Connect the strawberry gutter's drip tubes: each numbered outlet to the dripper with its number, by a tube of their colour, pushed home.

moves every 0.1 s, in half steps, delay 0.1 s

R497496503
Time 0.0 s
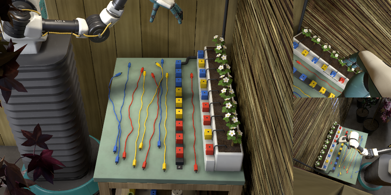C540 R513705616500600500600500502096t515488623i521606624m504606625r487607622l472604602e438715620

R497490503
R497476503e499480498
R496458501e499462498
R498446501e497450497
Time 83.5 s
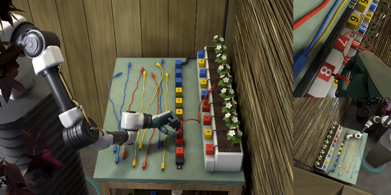C540 R527793535583528451550504587001t517535606i518556610m507545563r490543556l478542551e437736482

hold
hold
R497502503
R497504503501500498500
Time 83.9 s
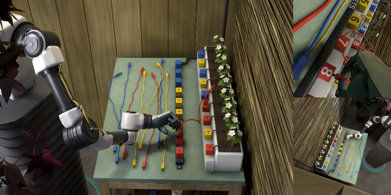C540 R527793535583528451550504587001t517535606i519556610m507545563r490543556l478542551e437736482

R496508500503500497500
R496514500503500497500
R496518498503500497500
R495522498503500497500
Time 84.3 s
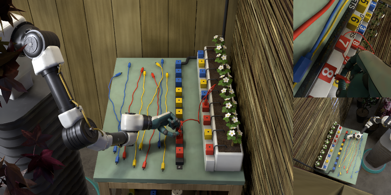C540 R527794535584527452549501587000t516535606i519557610m507545563r490543556l478542551e436738483

R496520498503500497500
R496518498
R496516498
hold
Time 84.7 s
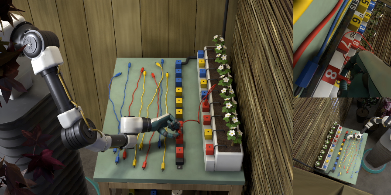C540 R527796535584526453549498587000t513536606i518557610m507545563r490543556l478542551e435739484

hold
R498510499t504511494i503487492
R497504501t501500500i500499500
R497500503t500498500i500502500
R496494505t500495501i500504500
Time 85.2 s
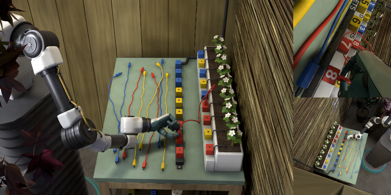C540 R526796535584527453549499587002t513535606i518558610m507545563r490543556l478542551e435739484

R482482512t501490500i499512499m500499503r500499502l500499501
R467474521501500498500t503492500i499510498m500499506r500498505l501498505
R452466529508504501500t504497500i500505498m500500506r500499504l500499503
R453460534518510504500t503501500i500500499m500500506l501499505
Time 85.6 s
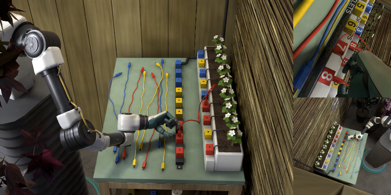C540 R521793538584528453550497587016t515526606i517568608m507544568r490542560l478540554e432739482

R458456541533518505500m500500505r500498504l501499504
R469460545545526507500i500499500
R479464552551530509500m500500502r500499503l500500502
R484470556552530510500r500500502
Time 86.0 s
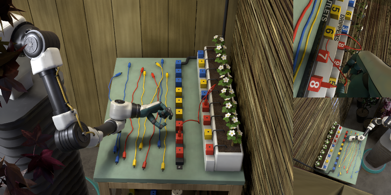C540 R514786546574546450563477574013t517527606i517567608m507544573r490540564l479539559e427744486

R489478561552530510500l500500501
R491484560551528509500r500500501
R496490549541522507500
R498492534528516506500
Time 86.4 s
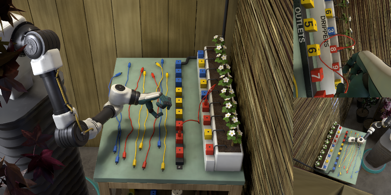C540 R512783558562566457577461550013t517527606i517567608m507544574r490540566l479539559e424751497

R499496517
R499496508
R497498501500500500500
hold
hold
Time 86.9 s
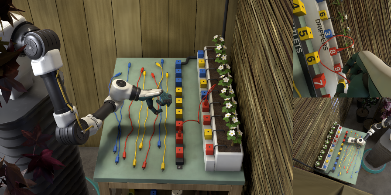C540 R512783560559570459580459544013t517527606i517567608m507544574r490540566l479539559e424753500

B503502505
B512506519
B524512538
B533517552
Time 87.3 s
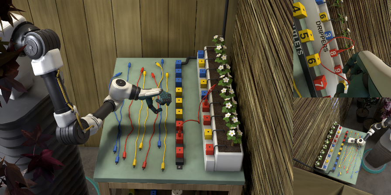C540 R511783566560570461578459547013t517527606i517567608m507544574r490540566l479539559e427753508

B536519557
B532517550
B522511534
hold
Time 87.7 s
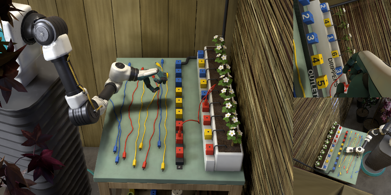C540 R508783607565569469570459558013t517527606i517567608m507544574r490540566l479539559e432753531

hold
hold
hold
hold
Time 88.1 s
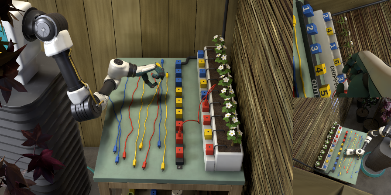C540 R507783606566570471570459559013t517527606i517567608m507544574r490540566l479539559e433752531

hold
hold
hold
hold
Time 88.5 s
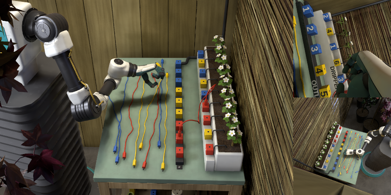C540 R507783608566569471570459559013t517527606i517567608m507544574r490540566l479539559e433753532

hold
R495498511508504503500
R492500526519512508500
R491504545534520514500
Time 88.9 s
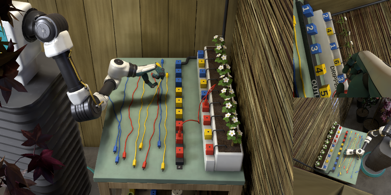C540 R507783608564571472571458556013t517527606i517567608m507544574r490540566l479539559e431754534

R489508558545526516500
R489512565552530519500
R489514565553532522500
R492518565553532522500
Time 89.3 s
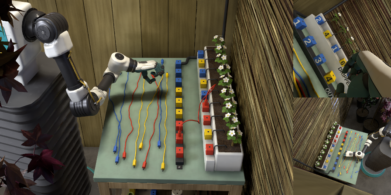C540 R504786620551585486584454528013t517527606i517567608m507544574r490540566l479539559e428758547

R492522565553532522500
R496524563554532520500
R501524562554532520500
R510528560556532521500
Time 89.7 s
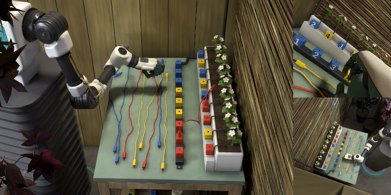C540 R503791634537592510593464492013t517527606i517567608m507544574r490540566l479539559e427759560

R516530555553530522500
R527532545553530522500
R534530535550530520500
R534522521540524516500
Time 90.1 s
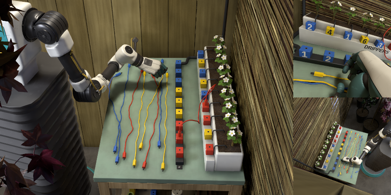C540 R507798645528589536592486463013t517527606i517567608m507544574r490540566l479539559e431758567

R524514511529518510500
R512504504515508506500
R503498499506504502500
hold
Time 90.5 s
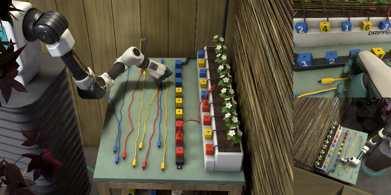C540 R511801648527583549588500452013t517527606i517567608m507544574r490540566l479539559e433757568

hold
R497498501
R501502506
R506510516
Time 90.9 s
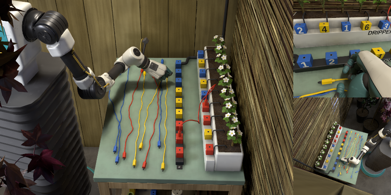C540 R511801648527583549588500452013t517527606i517567608m507544574r490540566l479539559e433757569

R512522528
R519536540500498500500
R517542539
R511538527
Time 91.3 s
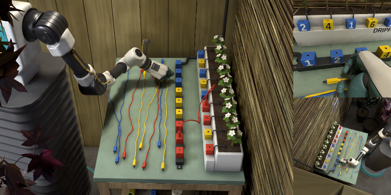C540 R515807654526583549588500452013t517527606i517567608m507544574r490540566l479539559e435755578

R502530511
R499518502
R498510499
Rt500500501
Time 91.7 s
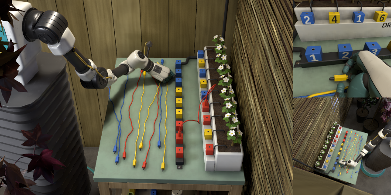C540 R516811656527583549588500453013t517528606i517567608m507544574r490540566l479539559e435754582

R498510499r500501501
Rt500499501
hold
Rt500504501i500494499
hold
Ri501495500
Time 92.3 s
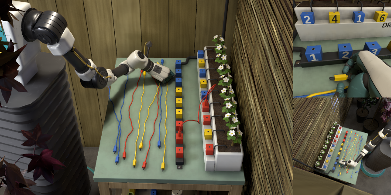C540 R516811657527583549588500453010t518529606i518564608m507544574r490540566l479539559e435754582

Ri501495500
Rt500502499i501496498
Rt501512494i502488493m500500498r500500498l500500498
Rt502521489i504481487m500500497r500500497
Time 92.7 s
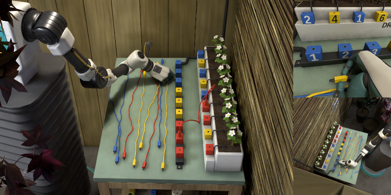C540 R516812657527583549588500453006t518531606i519560607m507544574r490540566l479539559e435754582

Rt502520490i504481488m500500497r500500497l501500497
Rt502520490m500500497r500500497
R496504499i505480487m500500497r500500497l501501498
R496500499t502521488i505479486m500500497r500500497l501500498
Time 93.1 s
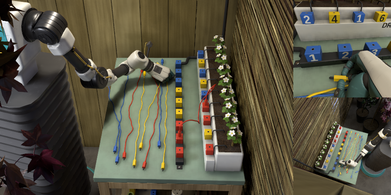C540 R516812656527583549588500453003t519534605i518559608m507544570r490540562l479539556e435754582

R493490495t501522487i505478485m500500497r500500497l500500498
R492476490
R486460478t502522485i505478485m500500497r500501498l500500498
R480450469t501519488i504482488m500500497r500501498l500501498
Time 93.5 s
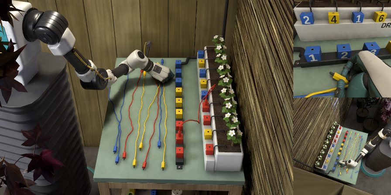C540 R515809655526583549588500453001t519535606i519557607m507544566r490540559l479540554e434755578

R480456469t501515491i503486491m500500497r500501497l500501498
R485466475t500513493i502487493m500501498l500501498
R492482487t500512493i502488493m500501498r500501498
Rt500510494i500489494r499502499l500501499
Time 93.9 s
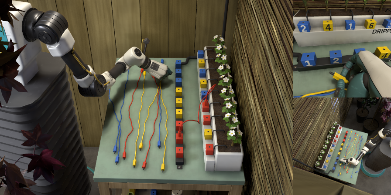C540 R512802650526583549588500453001t519535607i522557608m507545563r490541556l478541551e433757570

Rt501511493
Rm500500501
hold
hold
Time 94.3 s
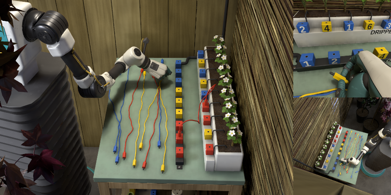C540 R512802650526583549588500453002t517535606i518557609m507545562r490543555l478542550e433757570

R503490495491496496500
R508482491481490492500t502510495
R517470483467482487500
R523464474457476485500
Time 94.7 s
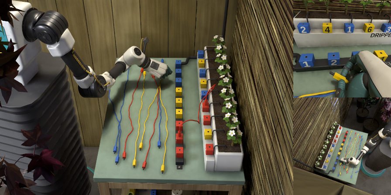C540 R513800648527586543590493457002t518535606i518557609m507545563r490543555l478542550e435756570

R528460466449474482500
R532462464446472480500
R532464464446472480500t503512494i503488492
R533466462446472483500t502514493i503486490
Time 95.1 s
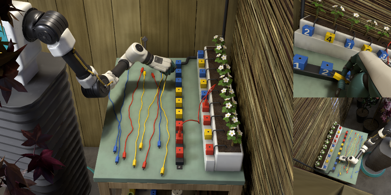C540 R520793641533593517594471480002t518535606i518557609m507545563r490543555l478542550e439755568

R533468462446472483500t503516491i504484488
R535470463446472480500t502516492i503485489
R534470465446470480500t502512494i503488492m500500499r500501500
R537470465448472481500t502514493i503486491
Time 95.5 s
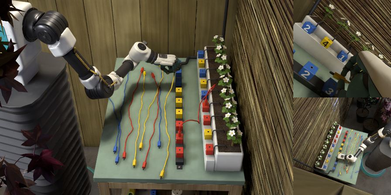C540 R527787632544589490590457512002t518535606i519557608m507545563r490543555l478542550e443753563

R537472465448472481500t502513493i503487491
R537474465448472481500t502514493i503486491
R538474466446470480500t502516491i503484489m500500501
R538474466446472480500t502514493i503486491
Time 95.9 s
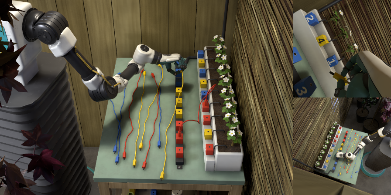C540 R536782624559575470578457545002t519534606i519557608m507545562r490543555l478542550e448751557

R540474467446472480500t502516491i503484489
R540478467446472483500t502512494i502488492m500500499
R543480469446470483500t501511495i502489493
R545482470446470483500t502512494i503488492
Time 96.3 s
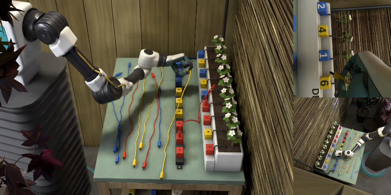C540 R545777617574553459561470573002t519534607i518556608m507545562r490543555l478542550e454747550

R547486474448472481500t501511494i502489493
R546490479450474480500m500500501
R536496486461478486500
R525496493472484491500
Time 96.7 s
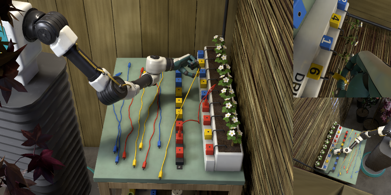C540 R555774612587527460543493590002t519534607i518556608m507545562r490543555l478542550e459742546

R511498498486492495500
hold
hold
hold
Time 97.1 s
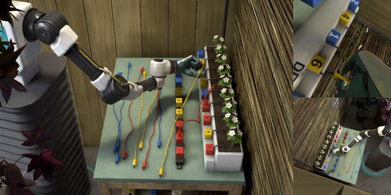C540 R558774612590521462539500592002t519534607i519556608m507545563r490543555l478542550e459742546

hold
hold
R497496501
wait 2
R501498503494500505500
R507500505490500510500
R508506506488500514500
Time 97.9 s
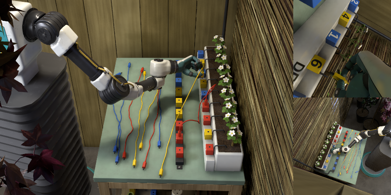C540 R558774612590523462539503592002t519534607i519556608m507545563r490543555l478542550e460742547

R508512506489500512500
R504516505493500510500
R501516503
R497516501
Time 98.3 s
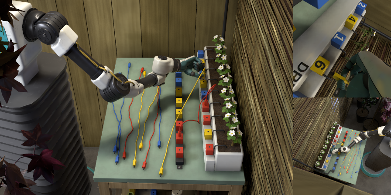C540 R560778613588527460538511592002t519534607i519556608m507545563r490543555l478542550e460742550

R497514501
R497508501
R497506501t502512494i502488492
Rt503514493i503486491
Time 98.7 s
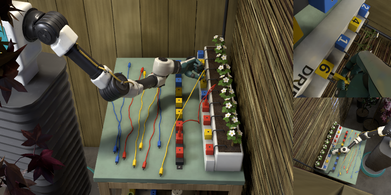C540 R560780613588527460538511592002t518534607i519557608m507545563r490543555l478542550e459743552

Rt503516491i502483488
Rt504519489i501481485
Rt505521487i504480484
Rt505523485i505479483
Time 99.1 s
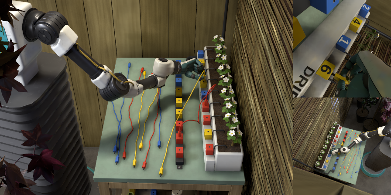C540 R560781613588527460538511592002t517534607i518556608m507545563r490543555l478542550e459743552

hold
hold
hold
hold
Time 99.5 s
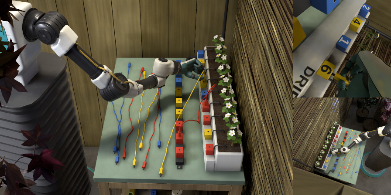C540 R560781613588527460538511592002t517534607i519556608m507545563r490543555l478542550e459743552

R496492499
R496486499
R498476499
R497468501
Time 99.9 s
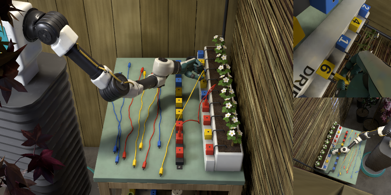C540 R560779613588527460538511592002t518534607i519556608m507545563r490543555l478542550e459743551

R497472501t504520488i504483487
R497480501t504515492i503486491m500501498r500501499l500501499
Rt503511494i502490493
R499492502m500500499
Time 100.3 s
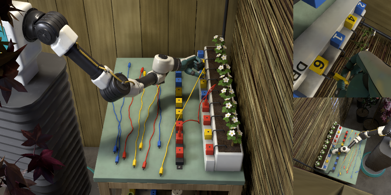C540 R559776613588527460538511592002t519534607i519556608m507546561r490544555l478543550e460742549

Rm500500501r500499500l501499501
hold
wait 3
R497502501499500497500
R497506501498500496500
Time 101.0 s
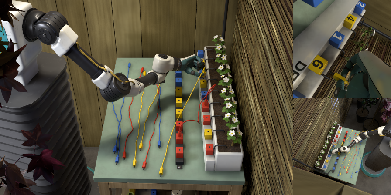C540 R560775613588527460538511592002t519534607i519556608m507546562r490543555l478542550e460742549

R497512501496500495500
R499516502493498495500
R497518501
R498514499
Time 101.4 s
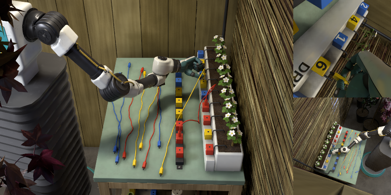C540 R560779613589523460538513592002t519534607i519556608m507546562r490543555l478542550e459743551

R498508499
R497506501
Rt502513493i503488492m500499501r500500501
Rt502516492i503486491
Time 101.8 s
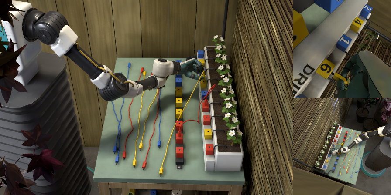C540 R560780613589523460538513592002t519534607i519556608m507546562r490543555l478542550e458743552

Rt503518490i504484489
Rt503520488i504482487
Rt504522486i505480486
Rt504523485i505480485
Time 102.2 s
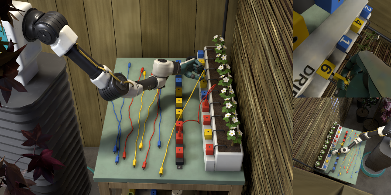C540 R560781613589523460538513592002t519534607i519556608m507545563r490543556l478542551e459743552

R497500498
R497502498501500498500
R497506498503500499500
R495512497504500501500
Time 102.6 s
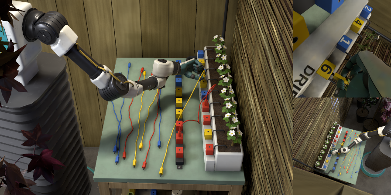C540 R560781613589522460538512592002t519534607i519556608m507545563r490543556l478542551e458743552

R496518495504500501500
R496522495506500502500
R496524495506500502500
R496520495
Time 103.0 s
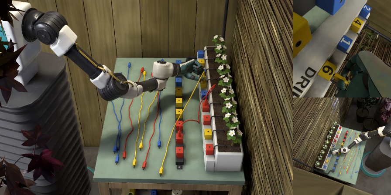C540 R560782613589524462538508592002t518534607i519556608m507545563r490543556l478542551e458743553

R496518495
Rt503523484i505479485
hold
hold
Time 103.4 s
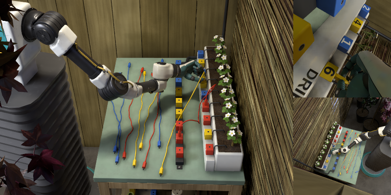C540 R560783613589524462537507592002t517534607i518557608m507545563r490543556l478542551e458743553

R496516495499502502500
hold
hold
R497512498t503518489i504483489
R497506498t501507497i501494497
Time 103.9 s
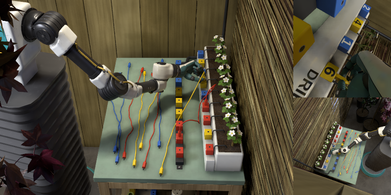C540 R560783613589524462538507592002t517535607i518557608m507545563r490543556l478542551e458744553

R496502499t500499500i500501500
R494496501t500497500i499503500
R488490504t501494500i500505500
R476480510t501491500i499510499m500499505r500498503l500499504
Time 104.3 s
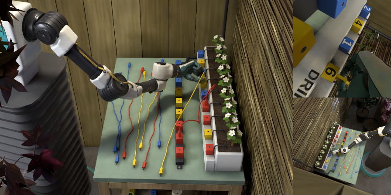C540 R559783613589525461538507592006t517531607i518560608m507545563r490543556l478542551e458744552

R454474517497500501500t500495500i499507500m500498507r500497504l500499503
R436472522495502504500t500499500m500499507r500500505l501498505
R419476519485506511500m499500506r500499504l500500503
R404484512475508522500r500500502l500500503
